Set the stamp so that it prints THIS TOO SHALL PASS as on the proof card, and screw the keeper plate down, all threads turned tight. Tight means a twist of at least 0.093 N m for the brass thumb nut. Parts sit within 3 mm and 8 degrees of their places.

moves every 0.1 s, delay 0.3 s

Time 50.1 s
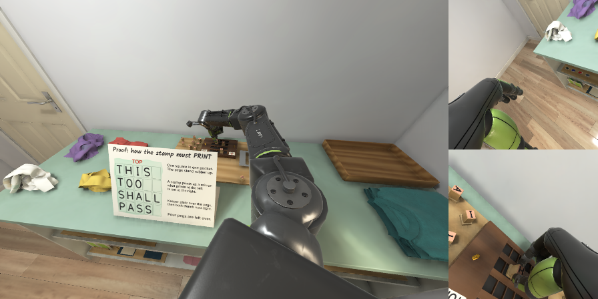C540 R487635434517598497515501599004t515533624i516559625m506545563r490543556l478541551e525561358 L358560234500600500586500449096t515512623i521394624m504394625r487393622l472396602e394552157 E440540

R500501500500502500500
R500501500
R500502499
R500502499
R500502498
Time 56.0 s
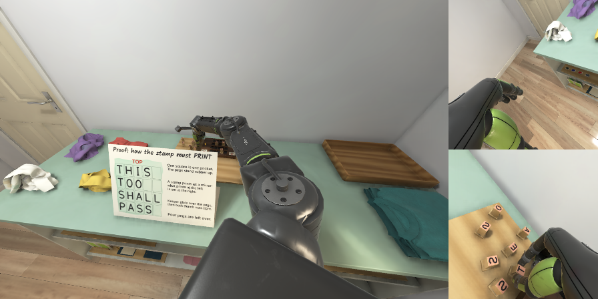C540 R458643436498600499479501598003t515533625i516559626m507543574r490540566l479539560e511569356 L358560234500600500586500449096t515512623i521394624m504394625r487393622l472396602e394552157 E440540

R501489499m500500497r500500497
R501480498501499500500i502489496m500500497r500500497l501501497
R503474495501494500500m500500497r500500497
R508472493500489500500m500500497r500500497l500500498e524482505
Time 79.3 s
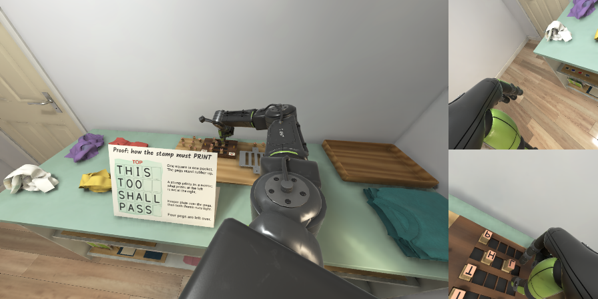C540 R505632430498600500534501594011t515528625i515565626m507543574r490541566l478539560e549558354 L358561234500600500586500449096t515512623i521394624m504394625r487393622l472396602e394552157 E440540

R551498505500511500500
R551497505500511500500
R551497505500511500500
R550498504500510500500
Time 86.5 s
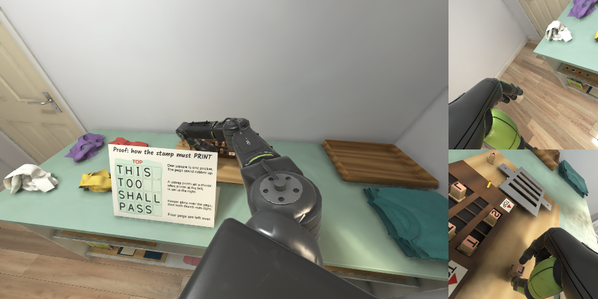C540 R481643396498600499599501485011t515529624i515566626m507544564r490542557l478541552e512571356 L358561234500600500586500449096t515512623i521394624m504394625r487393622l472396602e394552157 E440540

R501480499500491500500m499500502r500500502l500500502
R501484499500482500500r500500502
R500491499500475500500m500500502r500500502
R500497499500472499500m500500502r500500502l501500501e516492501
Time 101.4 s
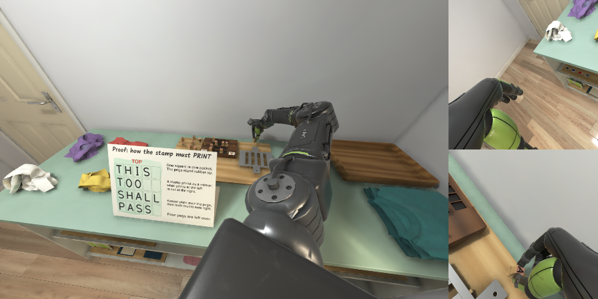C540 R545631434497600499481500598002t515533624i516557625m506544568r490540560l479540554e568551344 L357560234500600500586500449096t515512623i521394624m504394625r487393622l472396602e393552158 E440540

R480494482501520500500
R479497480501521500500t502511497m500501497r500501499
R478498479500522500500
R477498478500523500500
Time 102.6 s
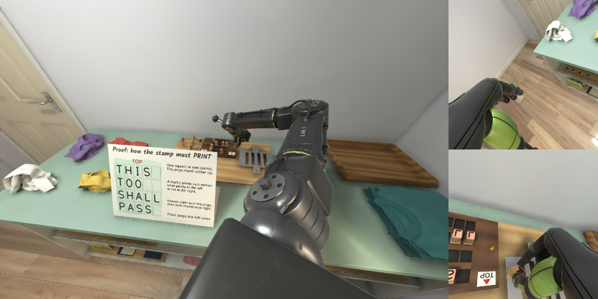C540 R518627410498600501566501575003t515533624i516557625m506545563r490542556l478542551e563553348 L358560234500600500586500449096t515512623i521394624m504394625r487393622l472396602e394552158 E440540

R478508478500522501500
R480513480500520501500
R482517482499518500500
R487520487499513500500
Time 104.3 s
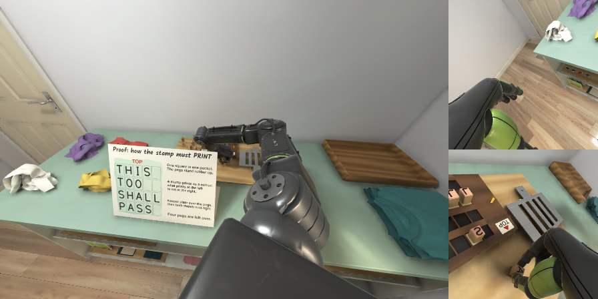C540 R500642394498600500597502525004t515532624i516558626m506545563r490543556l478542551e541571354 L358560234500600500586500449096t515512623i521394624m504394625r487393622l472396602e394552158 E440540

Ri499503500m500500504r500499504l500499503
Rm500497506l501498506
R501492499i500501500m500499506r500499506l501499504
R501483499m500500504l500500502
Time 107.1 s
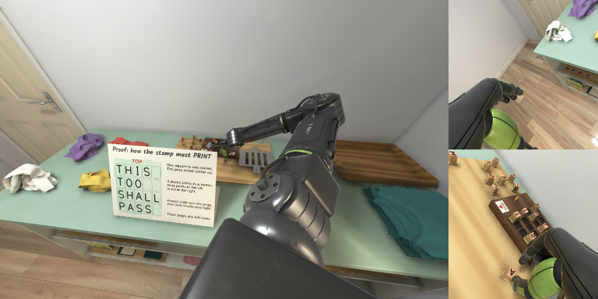C540 R500635394499600500473500596010t515529624i515565626m507543574r490540566l478539559e567547344 L358560235500600500586500449096t515512623i521394624m504394625r487393622l472396602e394551158 E440540

R499510499499499500500t500498500
R500511499
R500510498
R500507498
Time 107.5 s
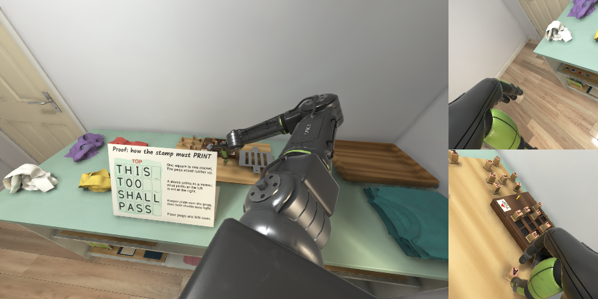C540 R500638394498600499473500596012t515527625i515566626m507543574r490540566l478539559e567547345 L358560235500600500586500449096t515512623i521394624m504394625r487393622l472396602e393551158 E440540

R500503499
hold
hold
Rt500505500i500494500
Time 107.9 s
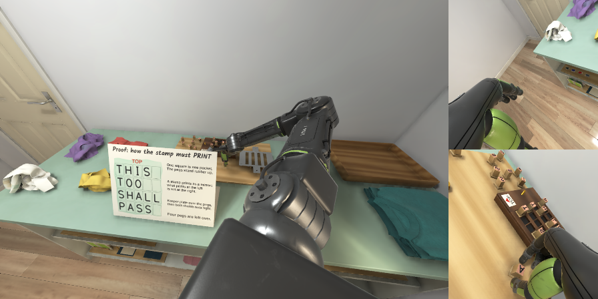C540 R500642393498600498472501596013t515527624i515567626m507543574r490540566l478539559e565550346 L358560234500600500586500449096t515512623i521394624m504394625r487393622l472396602e394551158 E440540

hold
Rt500505500i500494500
Rt500504500i501494500
Rt500504500i501494500
Rt500502500i500496499
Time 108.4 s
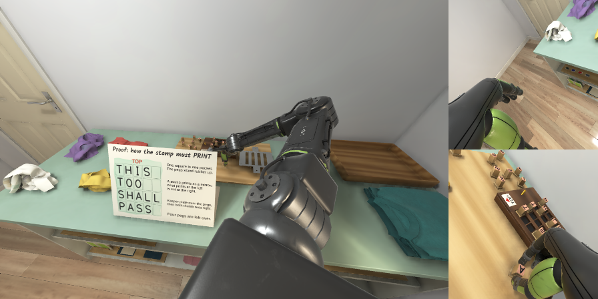C540 R499642393498600498473501596006t515531624i515561626m507543574r490540566l478539559e565550346 L358560234500600500586500449096t515512623i521394624m504394625r487393622l472396602e394551158 E440540

Rt501506498i501493497m500500498r500500499l501500499
Rt501511496i502489495m500500497r500500497l501500497
R501497499t501512496m500500497
R501490499t501513496i502489496m500500497r500500497l501500497
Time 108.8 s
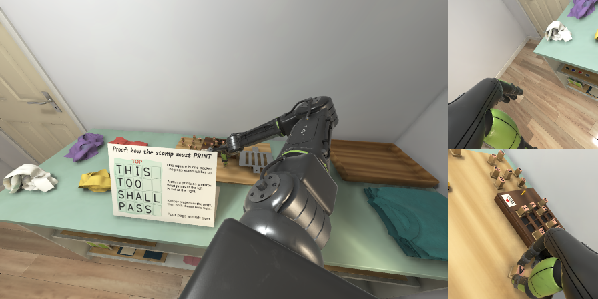C540 R499642394498600498473501596005t515531625i516559626m507543574r490540566l479539559e565550346 L358560234500600500586500449096t515512623i521394624m504394625r487393622l472396602e394551158 E440540

R500482500t501512497m500500497r500500497l501501497
R499475504500502501500m500500497
R498471510500504501500m500500497r500500497l500500498
R497473521500507500500m500500497r500501497l500500498
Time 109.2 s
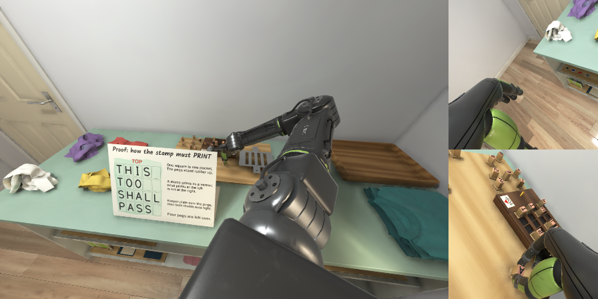C540 R500638394498600499472501596003t515533624i516558625m507543570r490540562l479539555e566548345 L358560234500600500586500449096t515512623i521394624m504394625r487393622l472396602e394551158 E440540

R495479531500510500500
R493488537500511500500m500500497r500501498l500501498
R493494540500512499500
R494497540501513499500m500501498r500501498l500501499
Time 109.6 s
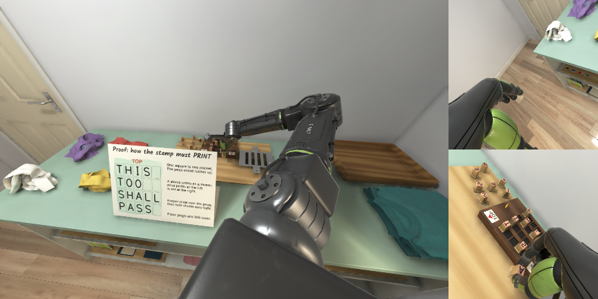C540 R498628403497600499482501598003t515533624i517559625m507544566r490540558l479540553e566549346 L358560235500600500586500449096t515512623i521394624m504394625r487393622l472396602e393551158 E440540

R494498539501513500500
R494500538501512500500
R494502535501511500500i501489497m500501499r499501499l500501499
R496508525502508500500
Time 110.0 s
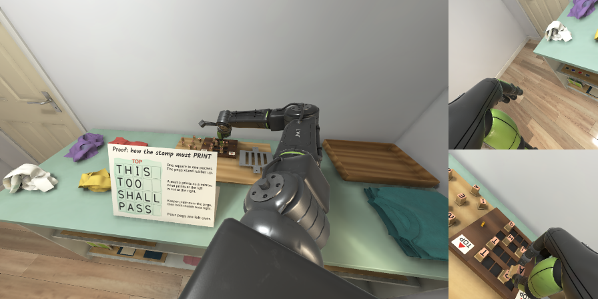C540 R495626421497600498501502600004t515533624i517559625m507544564r490541557l479541551e555559351 L358560234500600500586500449096t515512623i521394624m504394625r487393622l472396602e394551158 E440540

R498513514502505499500
R500513506501503499500
R500510501501501500500
R501505499
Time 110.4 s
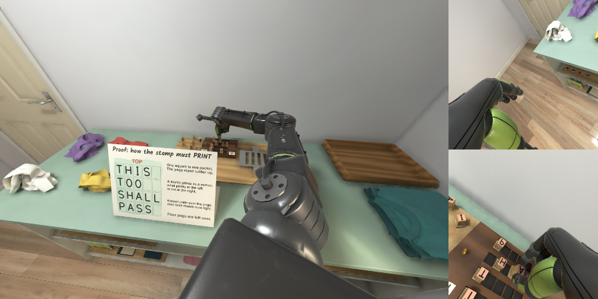C540 R493630433497600499514501599004t515533624i516559626m507545563r490542556l478542551e544567354 L358560234500600500586500449096t515512623i521394624m504394625r487393622l472396602e394551157 E440540

hold
hold
hold
R500499500500501500500
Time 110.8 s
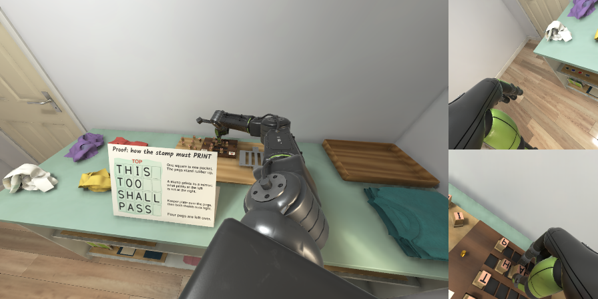C540 R493634434497600500515501599004t515533624i516559626m507545563r490542556l478542551e543569354 L358560234500600500586500449096t515512623i521394624m504394625r487393622l472396602e394551157 E440540

R499501501500503500500
R499502500500503500500
R500503499
R500503499
R500503499
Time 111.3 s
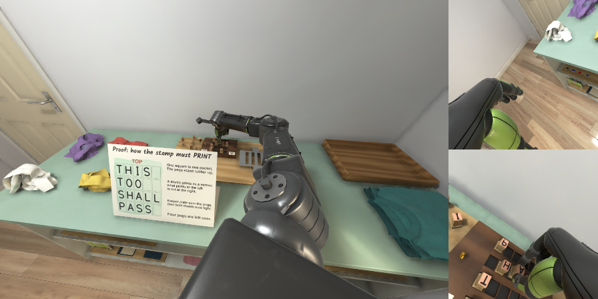C540 R493635434497600500518501598004t515533624i516559626m507545563r490542556l478542551e541570355 L358560234500600500586500449096t515512623i521394624m504394625r487393622l472396602e394551157 E440540

R501503499
R501503499
R500502498
R500500498
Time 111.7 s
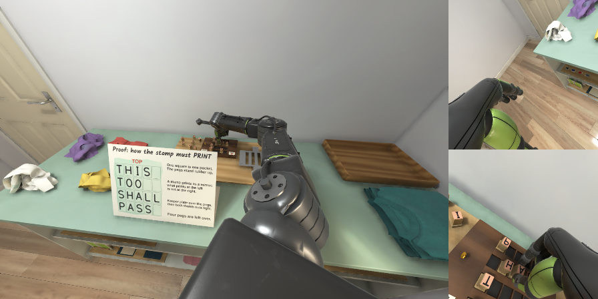C540 R493637435497600500518501598004t515533624i516559626m507545563r490542556l478542551e540571355 L358560234500600500586500449096t515512623i521394624m504394625r487393622l472396602e394551157 E440540

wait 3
Rt502510497i502490496r500501500
Rt501504499i501496499
Rt500499500i500501500r500499500
Rt499497500i499503500r500499500
Rt500495500i499504500
Ri499504500
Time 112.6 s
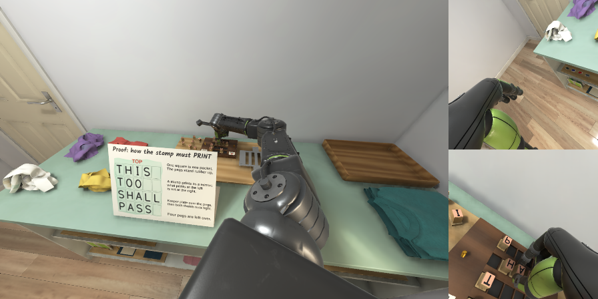C540 R493637435497600500518501598004t515533624i516559626m507545563r490543556l478542551e540571355 L358560234500600500586500449096t515512623i521394624m504394625r487393622l472396602e394551158 E440540

Rt500498500i499504500m500500502r500499502l500499501
Ri500502500m500498506r500499504l500499503
Rm500499504l501498506
Rm499499507r500499506
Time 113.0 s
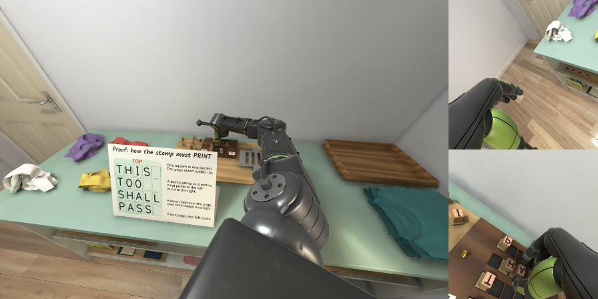C540 R492638434497600500518501598012t515528624i515564626m507545563r490542556l478542550e540571355 L358560234500600500586500449096t515512623i521394624m504394625r487393622l472396602e394551157 E440540

Rl500499502
Rm500500505r500500504l500500502
Rr500500502
R500493499m500500502r500500502
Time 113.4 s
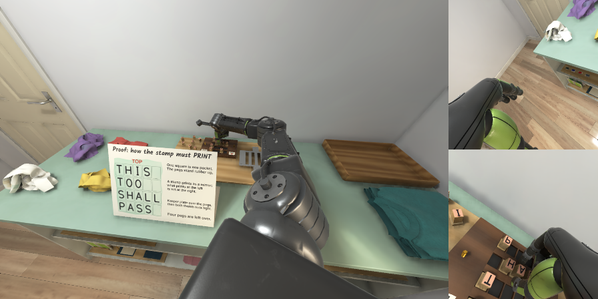C540 R492638434497600500518501598012t515528624i515566626m506543570r490540562l479539556e540571355 L358560234500600500586500449096t515512623i521394624m504394625r487393622l472396602e394551157 E440540

R500485499r500500502l500500502
R501474499
R501465499l501500501
R500460498l501500501
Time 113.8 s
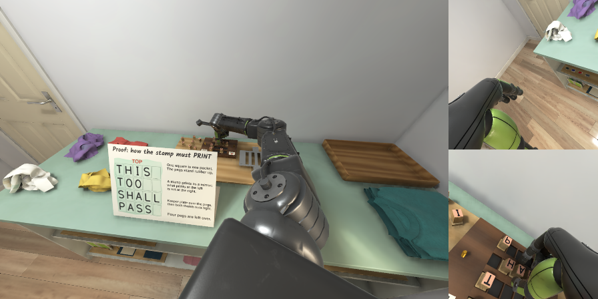C540 R492637434497600500518501598012t515528624i515566626m507544573r490540565l478540558e540571355 L358560234500600500586500449096t515512623i521394624m504394625r487393622l472396602e394551157 E440540

R500461498
R500468499
R500477499
R500488499
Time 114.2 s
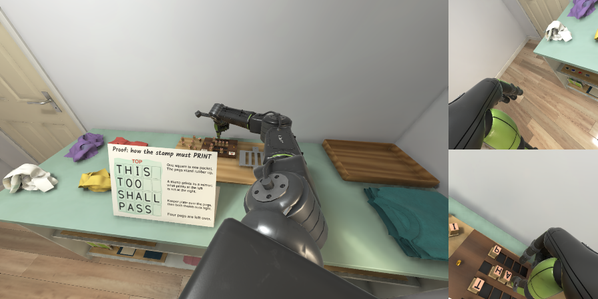C540 R493623434497600500518501598012t515528624i515566626m506543574r490540566l479539559e543566355 L358560234500600500586500449096t515512623i521394624m504394625r487393622l472396602e394551157 E440540

hold
hold
R500498498
hold
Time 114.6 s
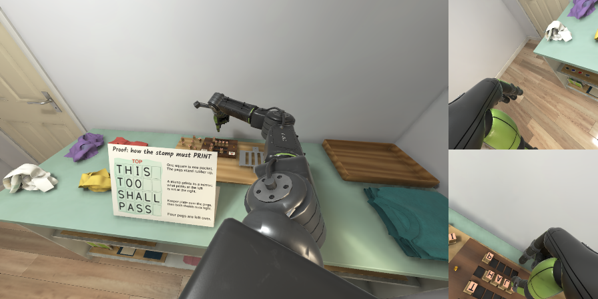C540 R493613435497600500518501598012t515528624i515566626m506543574r490540566l479539560e544564355 L358560234500600500586500449096t515512623i521394624m504394625r487393622l472396602e394551158 E440540

B502501501
B509503506
B519506514
B530510523
B539514529
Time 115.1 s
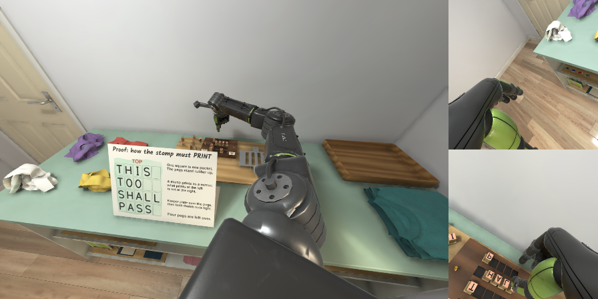C540 R492613434497600500518501598012t515528624i515566626m506543574r490540566l479539560e543564355 L358560234500600500586500449096t515512623i521394624m504394625r487393622l472396602e393551157 E440540

B546516534
B549517536
B549517537
B547517535
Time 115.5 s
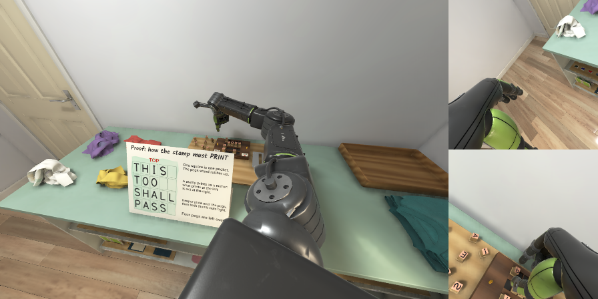C540 R491613434497600500518501598012t515528624i515566626m506543574r490540566l479539560e537564356 L357560234500600500586500450096t515512623i521394624m504394625r487393622l472396602e391552156 E440540

B543515532
B535512526
B525509519
B515505511
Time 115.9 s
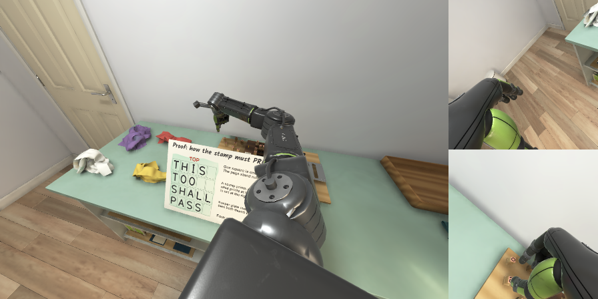C540 R493613434498600500518501598012t515528624i515566626m506543574r490540566l479539560e541564355 L358560234500600500586500449096t515512623i521394624m504394625r487393622l472396602e393551156 E440540

hold
hold
hold
hold
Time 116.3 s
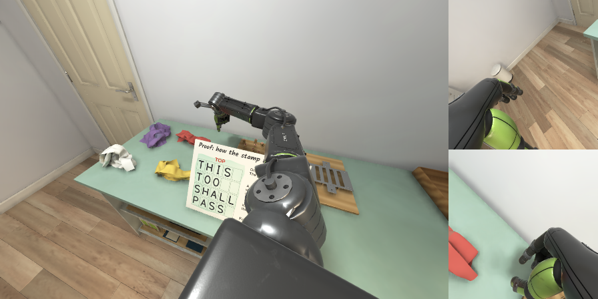C540 R494613434498600500518501598012t515528624i515566626m506543574r490540566l479539560e547564354 L359560234501600500586500449096t515512623i521394624m504394625r487393622l472396602e396551157 E440540

hold
hold
hold
hold
